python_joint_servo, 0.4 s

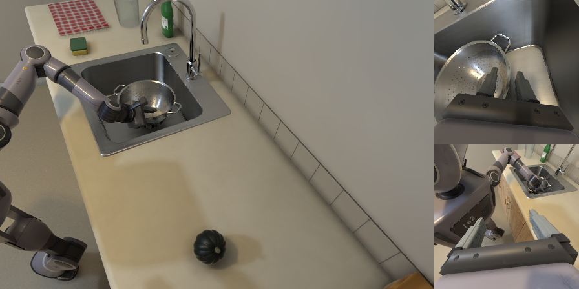R joints 92 25 -40 91 -44 91 -42, 325 -43 1178, -41 78 -48, 81 55 20, 94. L joints 45 106 -62 118 -144 66 59, 368 631 861, 42 67 -61, 48 -73 -48, 40. Torso joints 249. Camera 752 -92 1691, -10 63 -77, 96 27 9
right.servo_j([1.612, 0.440, -0.704, 1.583, -0.772, 1.581, -0.737])
right.gripper.move(0.094)
left.servo_j([0.789, 1.842, -1.079, 2.061, -2.511, 1.145, 1.021])
left.gripper.move(0.040)
torso.move(0.249)

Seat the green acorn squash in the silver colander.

right.servo_j([1.608, 0.441, -0.705, 1.587, -0.773, 1.579, -0.738])
left.servo_j([1.094, 1.807, -1.322, 2.059, -2.532, 1.196, 0.948])
torso.move(0.251)
